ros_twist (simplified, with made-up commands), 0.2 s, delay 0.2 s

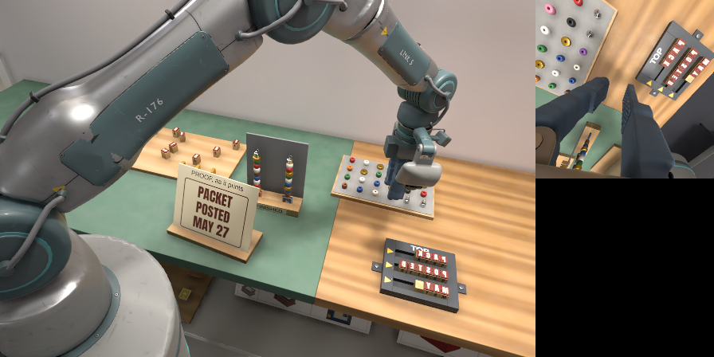R 369 -577 128, -4 0 -100, -100 8 4, 26. Base. Camera -249 -298 686, 76 0 -65, 2 -100 2

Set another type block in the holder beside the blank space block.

twist: {linear: {x: 0.213, y: 0.166, z: 0.067}, angular: {x: 0.00, y: -0.01, z: 0.72}}
gripper: {position: 0.026}
cmd_vel: {linear: {x: 0.000, y: 0.000}, angular: {z: 0.00}}
